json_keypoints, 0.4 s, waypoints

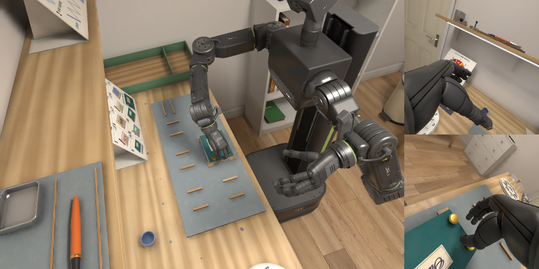R 434 123 62, 0 -1 -100, -34 94 -1, 28, tips 12 19 104, 20 60 105, 5 59 105, -9 34 55, -18 33 50. L 397 454 410, 72 -56 -41, -64 -76 -8, 81, tips 13 10 103, 18 -89 104, 3 -90 105, -11 -90 102, -24 -88 86. Base. Camera 637 735 946, -14 -63 -76, -95 30 -7
{"right": {"points": [433.5, 123.3, 182.1, 442.0, 100.2, 62.3, 426.0, 145.0, 61.9], "thumb": [12.3, 19.1, 104.2], "index": [19.9, 59.7, 104.9], "middle": [5.1, 59.0, 105.2], "ring": [-8.6, 33.8, 55.2], "little": [-18.2, 33.4, 49.6]}, "left": {"points": [310.9, 521.2, 459.9, 364.9, 415.6, 406.3, 429.4, 492.4, 414.4], "thumb": [12.7, 10.3, 103.3], "index": [17.7, -89.0, 104.3], "middle": [3.3, -89.5, 105.3], "ring": [-10.5, -90.1, 102.1], "little": [-23.7, -87.9, 85.7]}, "base": [0.0, 0.0, 0.000]}

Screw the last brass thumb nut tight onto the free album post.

{"right": {"points": [470.8, 125.9, 183.5, 483.8, 104.9, 63.6, 458.9, 145.7, 63.3], "thumb": [12.5, 19.1, 104.2], "index": [20.1, 60.2, 105.5], "middle": [4.9, 58.5, 105.2], "little": [-18.1, 33.4, 49.7]}, "left": {"points": [310.7, 521.6, 459.7, 364.7, 416.0, 406.2, 429.2, 492.7, 414.3], "thumb": [12.6, 10.3, 103.3], "ring": [-10.6, -90.1, 102.1]}, "base": [-0.1, 0.0, 0.000]}
